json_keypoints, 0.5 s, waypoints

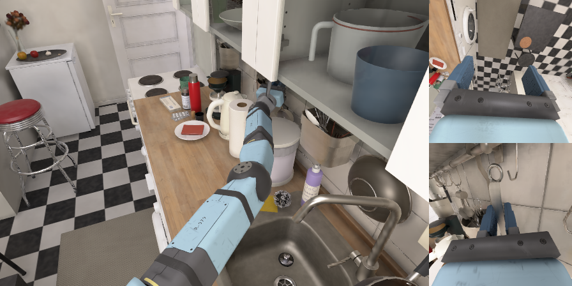R 736 -964 391, 56 -78 28, -82 -57 5, 17. L 512 -15 644, 0 0 -100, 0 100 0, 94. Camera -119 -410 846, 77 -25 -59, -34 -94 -4
{"right": {"points": [667.8, -871.1, 357.7, 750.8, -953.6, 390.1, 720.4, -975.0, 392.0]}, "left": {"points": [511.9, -15.2, 763.6, 511.8, 41.8, 643.6, 511.9, -72.2, 643.6]}}

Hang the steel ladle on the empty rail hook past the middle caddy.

{"right": {"points": [666.9, -874.4, 361.0, 742.9, -962.5, 392.0, 726.6, -974.0, 393.1]}, "left": {"points": [511.3, -14.9, 763.8, 511.2, 42.0, 643.7, 511.4, -72.0, 643.9]}}
